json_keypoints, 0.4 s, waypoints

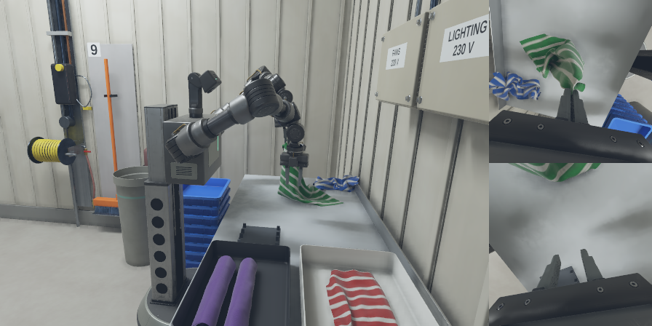R 505 -153 159, 1 1 -100, 99 -17 0, 39. L 472 112 282, 9 0 -100, -100 1 -9, 3. Base. Camera 468 -1401 558, -13 96 -25, 99 14 1
{"right": {"points": [503.9, -154.0, 279.4, 475.5, -148.5, 159.3, 533.5, -158.3, 159.5]}, "left": {"points": [460.7, 112.1, 401.2, 460.4, 111.9, 280.7, 483.1, 111.7, 282.8]}, "base": [0.0, 0.0, 0.000]}

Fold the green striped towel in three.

{"right": {"points": [500.8, -179.3, 281.5, 471.4, -178.0, 161.6, 530.2, -180.8, 161.5]}, "left": {"points": [416.5, 102.1, 376.2, 412.9, 102.0, 255.8, 432.9, 101.8, 256.9]}}
